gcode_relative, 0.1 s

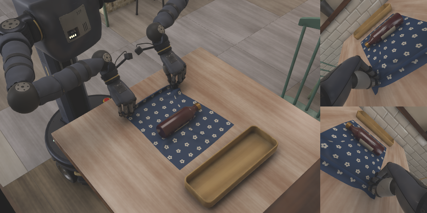R 470 -81 777, 6 -1 -100, 99 -15 6, 0, tips 15 37 126, 22 50 126, 4 48 125, -13 47 122, -27 49 109. L 503 133 777, 6 -1 -100, -99 16 -6, 0, tips 14 -36 127, 21 -48 125, 4 -47 126, -12 -47 122, -28 -49 110. Base. Camera 1168 -640 1730, -48 49 -73, 75 66 -5

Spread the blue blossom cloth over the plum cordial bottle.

T1 G91 G1 X0.7 Y0.0 Z0.0
T2 G91 G1 X0.8 Y-0.2 Z0.0
